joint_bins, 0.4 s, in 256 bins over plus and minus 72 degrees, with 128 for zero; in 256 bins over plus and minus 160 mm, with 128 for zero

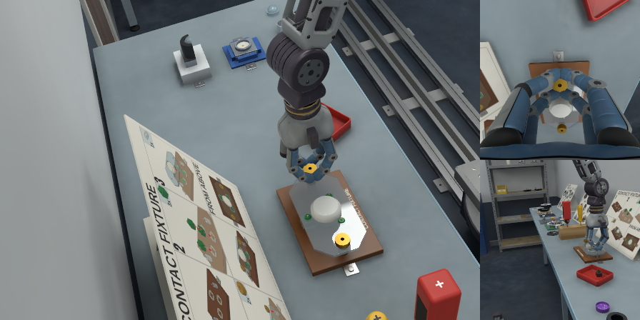R joints -13 63 91 1 27 -166, 730 133 67, 0 0 -100, -100 3 0, 0, tips 19 -5 146, 18 6 146, -18 5 146, -18 -6 146. Torso joints 595. Base. Camera 940 869 924, -8 -68 -72, -95 28 -16

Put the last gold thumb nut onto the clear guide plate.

128 129 127 128 128 127 0 129 127 129 128 131 130 128 131 130 128 124 130 128 128 128 128
